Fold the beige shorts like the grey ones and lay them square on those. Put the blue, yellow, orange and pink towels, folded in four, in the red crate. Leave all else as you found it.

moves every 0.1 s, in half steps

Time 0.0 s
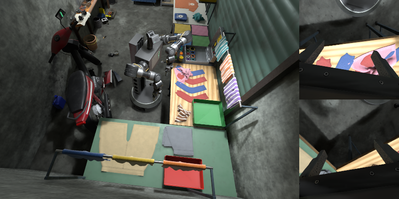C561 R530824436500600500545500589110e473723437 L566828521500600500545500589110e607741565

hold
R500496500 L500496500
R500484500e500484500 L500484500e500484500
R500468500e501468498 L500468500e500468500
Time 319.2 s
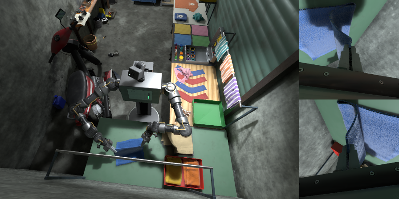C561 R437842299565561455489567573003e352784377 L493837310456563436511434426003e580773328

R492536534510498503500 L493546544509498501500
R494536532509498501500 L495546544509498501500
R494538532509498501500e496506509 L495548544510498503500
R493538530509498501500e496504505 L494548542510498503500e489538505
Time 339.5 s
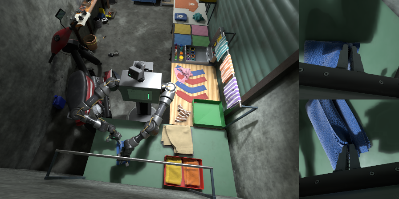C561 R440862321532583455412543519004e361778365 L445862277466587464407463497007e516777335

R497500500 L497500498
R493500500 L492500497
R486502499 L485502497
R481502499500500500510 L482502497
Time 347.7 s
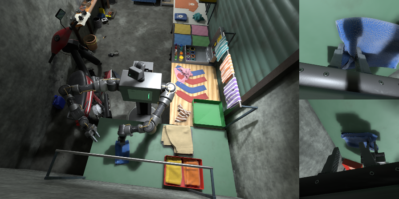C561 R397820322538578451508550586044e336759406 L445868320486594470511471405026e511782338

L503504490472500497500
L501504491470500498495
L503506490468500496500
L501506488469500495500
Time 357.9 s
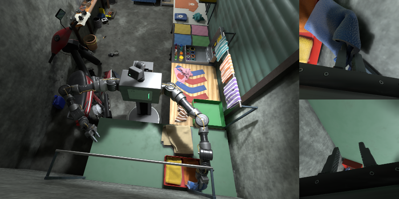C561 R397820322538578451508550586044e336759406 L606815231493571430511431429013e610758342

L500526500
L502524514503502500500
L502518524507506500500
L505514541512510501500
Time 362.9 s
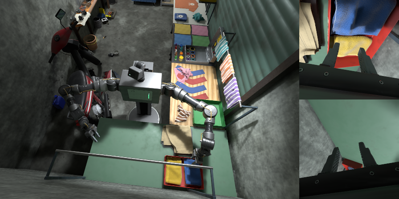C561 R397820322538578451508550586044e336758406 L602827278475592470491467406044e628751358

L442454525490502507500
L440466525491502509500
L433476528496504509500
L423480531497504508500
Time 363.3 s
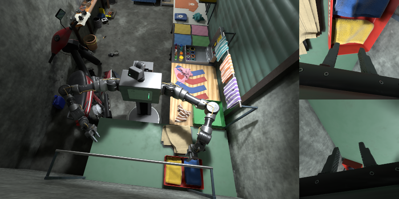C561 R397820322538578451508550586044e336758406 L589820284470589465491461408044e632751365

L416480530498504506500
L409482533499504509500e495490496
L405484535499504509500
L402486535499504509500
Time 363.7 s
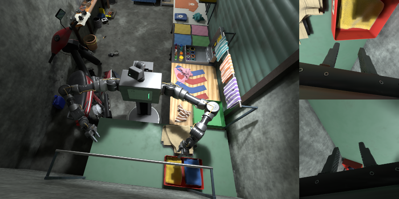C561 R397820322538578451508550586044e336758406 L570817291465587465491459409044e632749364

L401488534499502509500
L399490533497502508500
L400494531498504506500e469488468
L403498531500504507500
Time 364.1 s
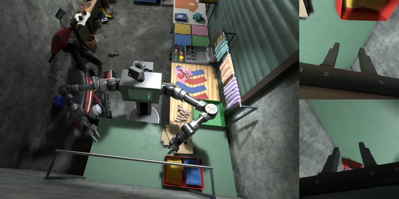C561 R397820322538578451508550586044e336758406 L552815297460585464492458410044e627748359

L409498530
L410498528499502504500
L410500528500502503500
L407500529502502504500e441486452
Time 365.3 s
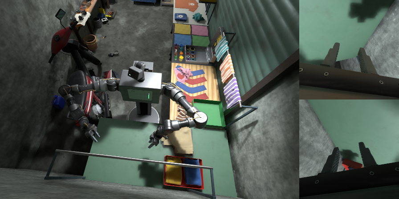C561 R397820322538578451508550586044e336758406 L511815309454582466492458410044e602743340

hold
B498500504
B494500515
B487500530
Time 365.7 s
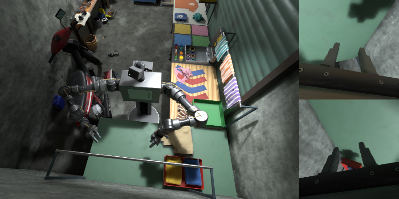C561 R401820320540578452505550586044e337758404 L515815311456582465494458409044e605743343

R506498502 L506498502 B480499544
L506496505 B475499554
R505496504 L505496506 B471499561
B470499565
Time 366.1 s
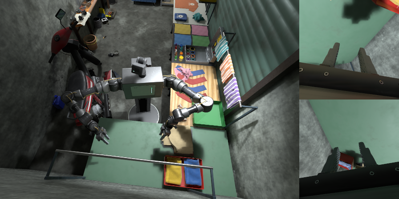C561 R421820317546578459492550586044e345758389 L536815326461582458508458410044e620743373

R498500499500498500500 B470498568
L500500500 B472498565
B474499557
B479499546
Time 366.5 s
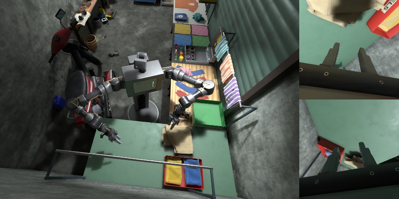C561 R450820319554579470473550582044e359758374 L560815351471582451527458413044e631744411

R494500501 L496500499 B485500535
L495500496 B492500520
B498500509
R498504496 L498502493 B501500508
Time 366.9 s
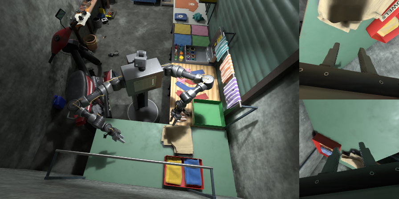C561 R455820320555578472470550581044e363758370 L563815357473582449531458415044e633744424

B501500513
R502500501500502500500 B500500519
R502496504 B500500524
B500500529
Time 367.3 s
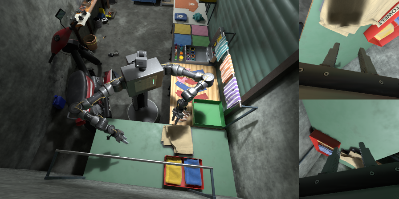C561 R464820318557578475466550579044e368758364 L570815362476582448536458417044e635743430

L502500501 B500500534
R501502498 B500500538
R503500500 B500500543
B500500548
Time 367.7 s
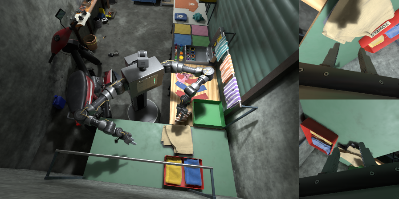C561 R482820316559578482456550575044e381758351 L582815372483582446546458422044e639743447

B500500552
R502500501500498500500 L502500501 B500500556
B500500561
B501500565
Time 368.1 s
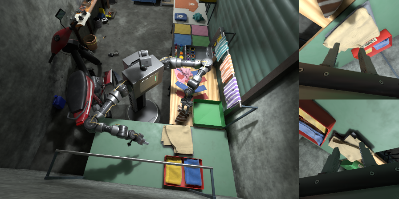C561 R509820317562578493444550566044e403758334 L598815390492582443559458431044e640744473

R502498501 B501500568
L502500501 B500500573
B500500575
B500500577
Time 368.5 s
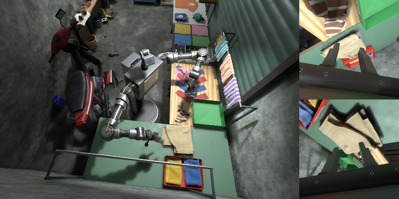C561 R543820325562578507431550552044e434758319 L614815415505582443572458445044e637744505

L499498502 B500500580
B500500581
B500500583
B500500585
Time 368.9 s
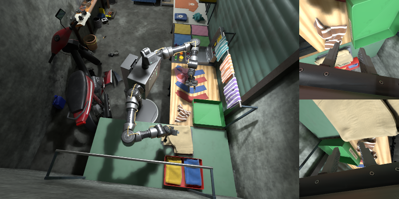C561 R577820342558578522420550533044e473758310 L623815448519582446584458465044e624744540

L499500502 B500500586
B501500586
B501500588
B500500587
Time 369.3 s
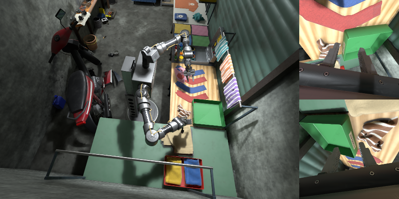C561 R604820366552578535415550514044e515758311 L625815479530582452589458485044e602744572

B500500586
B500500586
B500500585
B500500583
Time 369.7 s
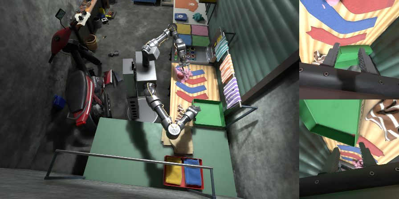C561 R629820403540578548414550489044e555758323 L617815517543582462590458511044e572744597

B500500581
B500500579
B500500576
B500499573
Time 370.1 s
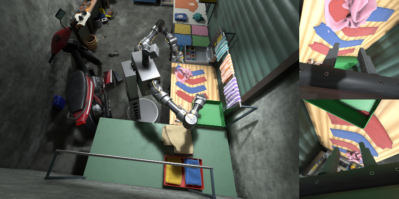C561 R641820437527578556419550469044e588758342 L603815546551582473585458532044e539744613

B500499569
B501499566
B501499563
B500499559
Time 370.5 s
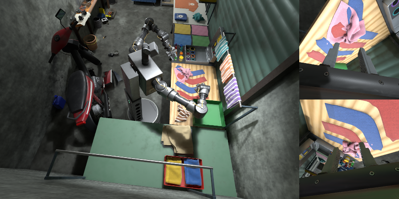C561 R645820467516578560427550454044e612758365 L586815566555582484577458547044e510744620

L500500500 B500499554
B500499550
R500500497 B500499545
L501500498 B500499539
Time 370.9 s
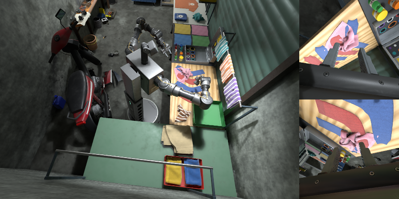C561 R644820490507578562434550444044e626758385 L571815579557582492570458558044e487744621

B501499534
B501499529
R501500498 B500499524
B500499519
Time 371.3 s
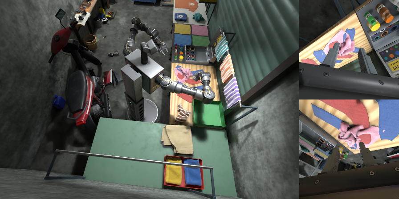C561 R642820503502578562439550438044e634758397 L562815585557582497564458564044e474744621

B500499513
R500500497 L501498498 B500499507
hold
L503500500
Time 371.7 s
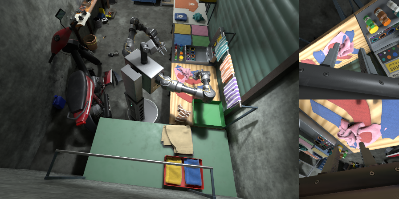C561 R641820505501578562440550437044e635758401 L560815587557582498563458565044e470743620

hold
hold
hold
R489504505499502502500 L510512493499504502500 B500500500
R477512511496506505500 L523526485498510506500
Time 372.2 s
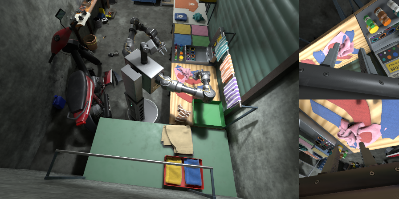C561 R640820505501579562440550438044e636758401 L561816586557582497564458564044e471744620

R467520518492510507500 L538542478497518510500
R460524525491512509500 L549554474496522512500
R453526527491512509500 L554558470495524514500
R450528525491512509500 L554558470495524514500
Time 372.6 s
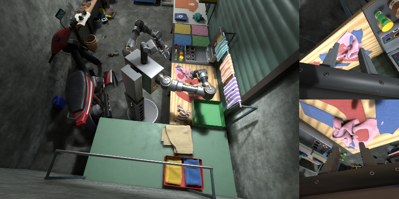C561 R632825510501582557432543440044e639758409 L570826581548587487576466555044e484750618

R450528525490512507500 L552558469496524512500
R450526525490514507500 L552560469496524512497e580528469
R452526525491514509500 L554558470495524514500e581524463
R450526525491514509500 L554558470495524514500
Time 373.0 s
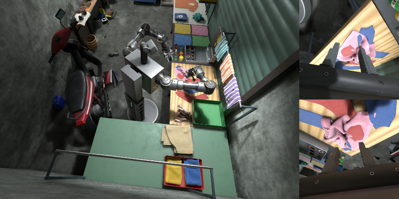C561 R622831515502586552425535444044e642758423 L581838575537590476587475542043e501756612

R450526525490512510500e509494573 L552558469496524512500
R451528524490512510497e504490580 L551556470496524512500
R451526524491512509500e502498576 L550556472495524514500
R451524524491512509500e499504576 L550556472496522512500
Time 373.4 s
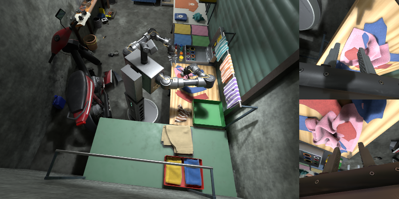C561 R613836519500589546418527449041e643757438 L591849569525592469595484528041e519763600

R460520521492510507500e497502565 L542546476497518510500
R471516513494508505500 L532532484498514506500
R484508508 L518516493
L504504498500502500500
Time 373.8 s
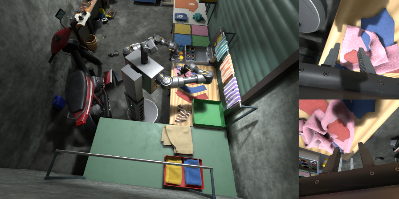C561 R606840523499591542414521454041e642757449 L599858565514592464598491516041e530768588

hold
hold
hold
hold
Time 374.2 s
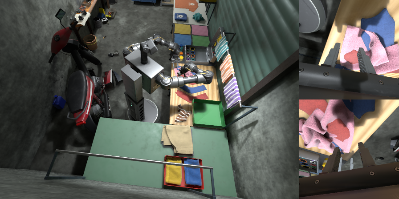C561 R605840523499591542414521453041e642757449 L599857565514592464598491516041e530768588

L500510500
L497522500
L496536499
L497538500
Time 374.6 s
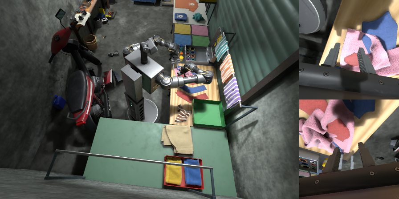C561 R605840523499591542414521453041e642757449 L599860565514592464598491516041e530771587

L498534499
L498526499
L498520499
L497516500
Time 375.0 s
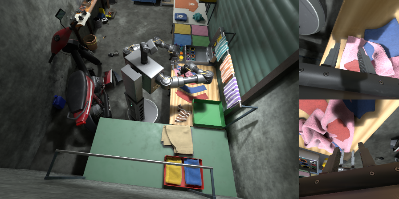C561 R605840523499591542414521453041e642757449 L598867565514592464598491516041e531775586

L499508502
hold
L502502501
hold
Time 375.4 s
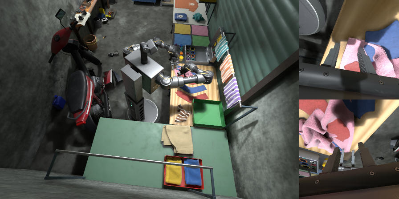C561 R605840523499591542414521453041e642757449 L598868565514592464598491516042e531776586

hold
R500500500 L503502502501500498494
L506502502502500497489
L508502503501500496500
L506502502501500496492
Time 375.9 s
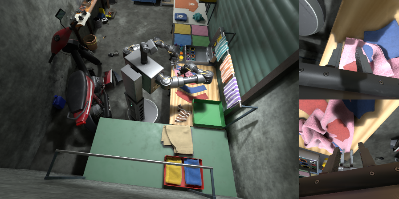C561 R605840523499591542414521453041e642757449 L599868565516592464598490516026e531776586

L506502502502500494500
L507502500500500493495
L507502500500500493500
L507502500501500491494
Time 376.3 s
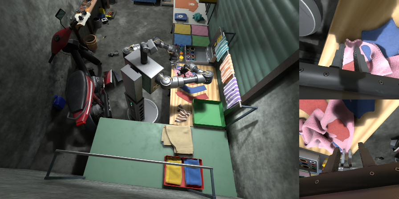C561 R605840523499591542414521453041e642757449 L600868565519592465598485516016e529776587

L509504501502500487500
L506502502502500487500
L506504502501500491492
L504504501
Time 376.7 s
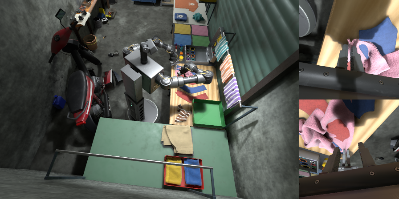C561 R605840523499591542414521453041e642757449 L601868565526591466596479516008e526777591

hold
hold
L501502498501500498495
hold
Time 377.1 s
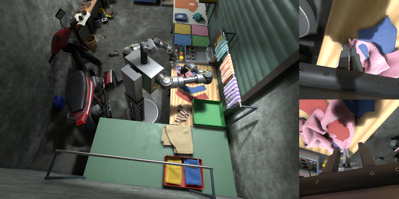C561 R605840523499591542414521453041e642757449 L601868565526591467596478516004e526777591

hold
hold
L499496502498498499500
L495490504500498497500
L490484507501496496500
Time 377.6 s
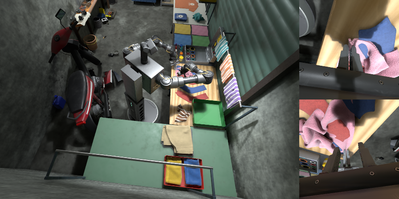C561 R605840523499591542414521453041e642757449 L601868566527590467596477516004e525776592

L486480509500496493500
L482480511500494493500
L479482512500494493500
L476486510499494494500
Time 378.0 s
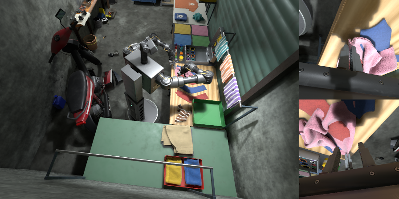C561 R605840523499591542414521453041e642757449 L597864568533589468594472520004e519774599

L474488508501492496500
L471490509500492497500e467492528
L469492509500492497500e466490527
L463494510498492496500
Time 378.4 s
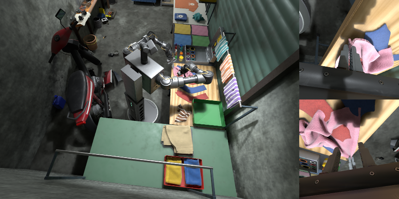C561 R605840523499591542414521453041e642757449 L592862570537588470592470525004e512773605

L463494510501492496500
L469498509500492497500
L478498506
L488500503498498499500
